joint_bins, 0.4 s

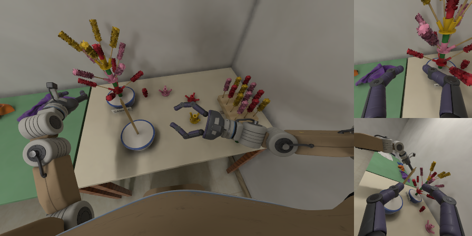R joints 43 53 -90 123 17 5 101, 339 -36 283, 37 93 2, 76 -32 57, 38, tips 0 -28 146, 0 27 146. L joints 8 -4 16 115 -5 -53 78, 538 373 238, 92 16 -37, 11 -98 -15, 41, tips 0 29 146, 0 -28 147. Torso joints 526. Base. Head -7 55. Camera 90 -9 644, 56 -6 -83, -11 -99 0

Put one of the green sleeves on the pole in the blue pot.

118 129 128 130 138 126 125 79 128 128 128 128 128 128 128 128 128 128 128 128 128 83 128 128 128 128 128 128 128 128 128 128 128 128
